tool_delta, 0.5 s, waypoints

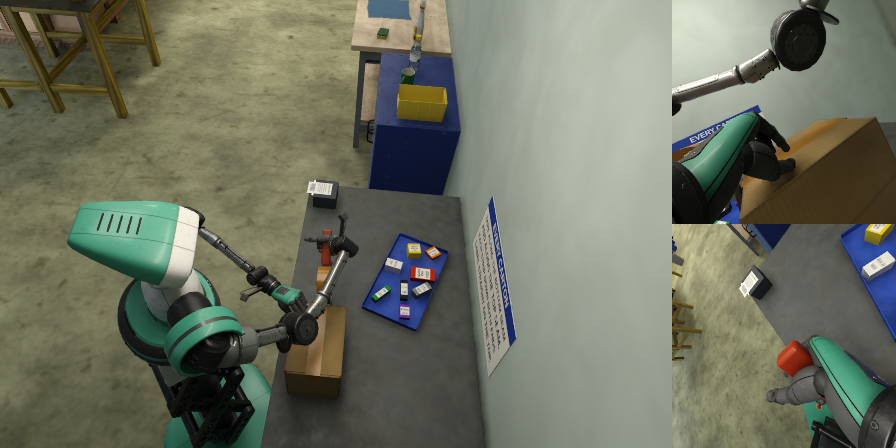R -46 1377 1094, -88 37 31, 48 68 56, 0, tips 18 19 128, 19 35 75, 6 33 74, -8 28 72, -23 27 71. L -80 1450 796, 50 68 -53, -64 71 30, 3, tips 15 -33 125, 16 -59 125, 6 -44 74, -10 -40 66, -21 -39 60. Base. Camera 2457, 2 76 65, 100 -3 0

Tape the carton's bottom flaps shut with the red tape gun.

R551507498499499504499t503513499i500500495m500500494r500500495l498498489 L499502503499500500510t494510501i500500500m500500500l499500500 B500500499
